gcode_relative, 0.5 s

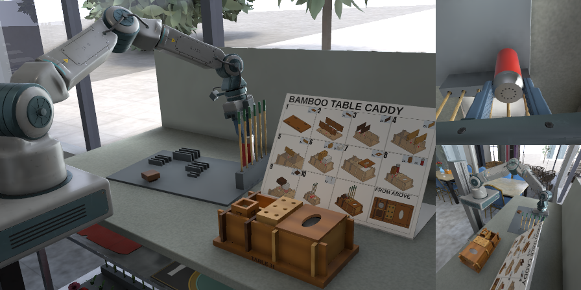R 713 -71 921, 3 -21 -98, 99 15 0, 41. Base. Camera -325 -913 1345, 69 65 -32, 66 -75 -7

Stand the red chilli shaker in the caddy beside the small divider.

G91 G1 X-75.7 Y-1.6 Z55.4 A0.1 B-0.2 C9.4 S1.2
